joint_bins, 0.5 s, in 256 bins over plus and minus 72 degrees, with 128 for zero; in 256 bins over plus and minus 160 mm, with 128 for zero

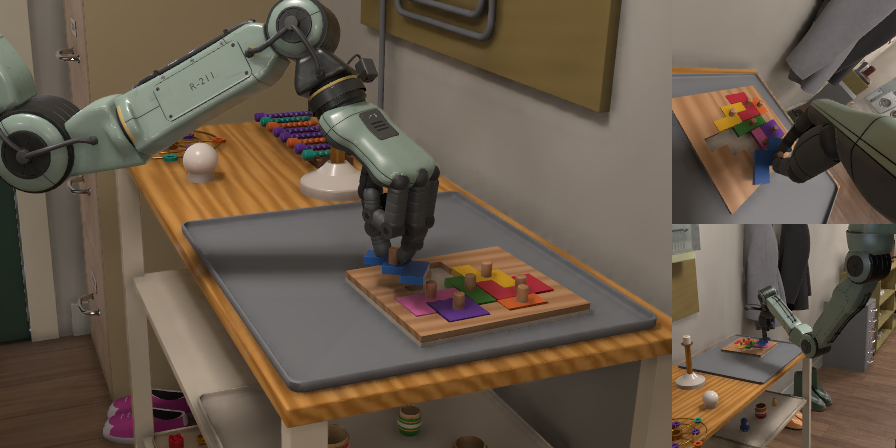R joints 39 30 91 -21 -90 32, 555 -460 80, 1 1 -100, 23 -97 -1, 1, tips 19 40 149, 22 69 150, 8 53 86, -13 49 76. Torso joints 547. Camera -84 -1263 478, 54 77 -34, 82 -57 1

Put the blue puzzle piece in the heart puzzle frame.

115 149 89 102 110 192 0 128 128 128 128 128 128 128 128 128 128 128 128 128
